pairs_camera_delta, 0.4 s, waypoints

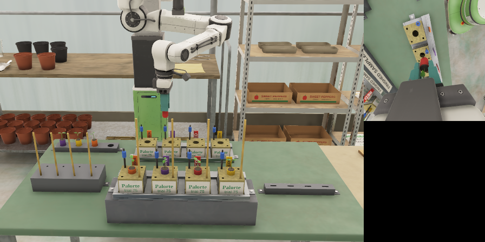R -66 -57 1391, 0 91 41, 11 -41 91, 23. Base. Camera 738, 0 -91 -41

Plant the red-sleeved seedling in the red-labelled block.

position x=+116 y=+20 z=-12 rotation rx=+0.1 ry=+3.1 rz=+1.4 grip=-2 | base forward=+0 left=+0 turn_left=+0.0
